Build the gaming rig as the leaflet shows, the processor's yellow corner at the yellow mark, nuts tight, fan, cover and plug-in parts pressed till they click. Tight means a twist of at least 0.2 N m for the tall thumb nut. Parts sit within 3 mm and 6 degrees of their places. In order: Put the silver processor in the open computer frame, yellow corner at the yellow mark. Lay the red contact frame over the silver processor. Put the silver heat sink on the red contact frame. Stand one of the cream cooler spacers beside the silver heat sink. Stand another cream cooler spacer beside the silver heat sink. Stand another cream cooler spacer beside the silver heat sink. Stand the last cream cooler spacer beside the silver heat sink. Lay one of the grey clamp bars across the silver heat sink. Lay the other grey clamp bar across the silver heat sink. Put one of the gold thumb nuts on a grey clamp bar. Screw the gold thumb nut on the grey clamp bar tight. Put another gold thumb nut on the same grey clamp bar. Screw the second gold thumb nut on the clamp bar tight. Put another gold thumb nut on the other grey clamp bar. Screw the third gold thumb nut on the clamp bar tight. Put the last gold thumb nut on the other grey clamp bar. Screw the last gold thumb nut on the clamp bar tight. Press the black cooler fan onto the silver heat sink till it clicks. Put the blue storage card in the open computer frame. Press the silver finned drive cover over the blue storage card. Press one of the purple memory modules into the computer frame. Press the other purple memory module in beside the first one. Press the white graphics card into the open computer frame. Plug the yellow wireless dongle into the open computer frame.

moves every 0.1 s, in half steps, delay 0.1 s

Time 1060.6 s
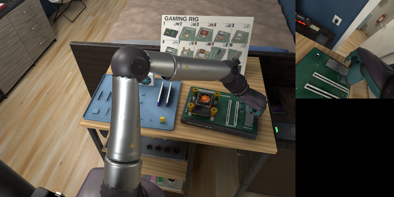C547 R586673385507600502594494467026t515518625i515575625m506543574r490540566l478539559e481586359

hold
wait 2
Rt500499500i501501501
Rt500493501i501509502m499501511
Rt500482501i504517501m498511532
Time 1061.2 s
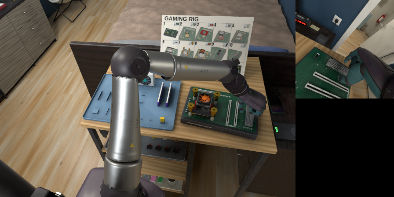C547 R586673385507600502594494467027t515518625i515577626m506543575r490540566l478539559e481586359

Rt500475499i505524499m499539547
Rt501477497i506518498m500559537
Ri506513497m502546517
Rm502527502
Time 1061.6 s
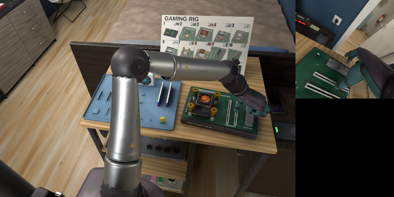C547 R586673385507600502594494467089t515492624i521601626m505589625r490540566l478539559e481586359

Rm501510500
hold
hold
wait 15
R497480499t499508502i500498500m500496500
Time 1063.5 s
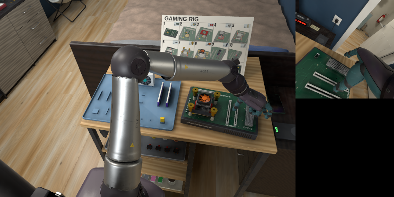C547 R586673385507600502594494467096t516488623i524602626m507606626r490540566l478539559e481586359

R492458502501498502500t499518502i500490500m500488500
R473430514
R452414525499498503500t500512500m500489500
R425414539499498503500t500510500i500493499m500489500
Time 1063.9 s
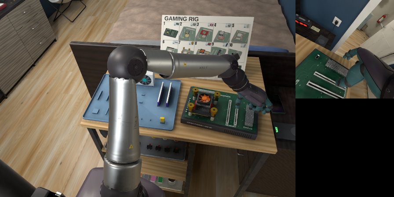C547 R583666387506600502595495468074t515504625i524592626m506595626r490540566l478539559e480584356

R408424549500496504500t500511500i500490500m500488500
R394440557500494507500t500512500i500489500m500488500
R388454561t500510500i500489500m500488500
R384468564500496507500t500509500i500489500m500487500
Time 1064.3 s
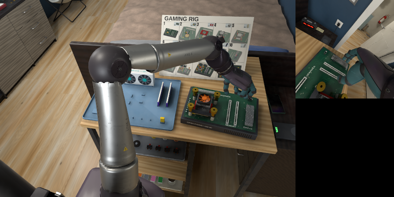C547 R568654395504600502595497470049t515517625i524581626m506580626r490540566l478539559e471579350

R381480566500496507500t500509500i500488500m500487500
R381490566500494507500t500510500i500487500m500489500
R381498566500494507500t501510498i500494499m500494498r500500499
R381508566500494507500t500504499i500495499m500496499r499500500
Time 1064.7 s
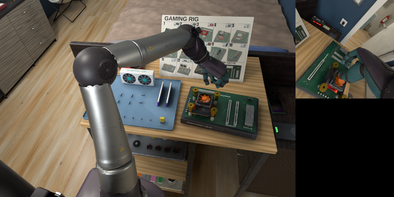C547 R548650407500600502596500473022t515528625i524566626m506565626r490540566l478539559e463577346

R382516565500494507500t501511496i499493498m500493497r500500499
R383528562499494505500t502522491i498487496m499488495r500500497l501501498
R387540560499496505500t500502500i500499500m500499500r501500500l501500500
R392556557500496507500t501506499i500498500m500498500r500500499l501500499
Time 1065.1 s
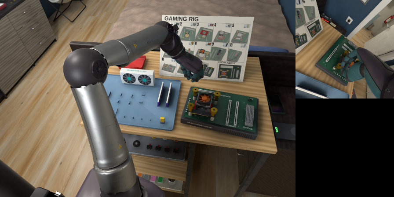C547 R528653418497600502597503476000t516545619i522556623m506555621r490540564l479540558e457578347

R401572553500496507500t499486505i501506502m500508503r500500502l500500501
R424590541m500505502l500500501
R445600529
R472594515
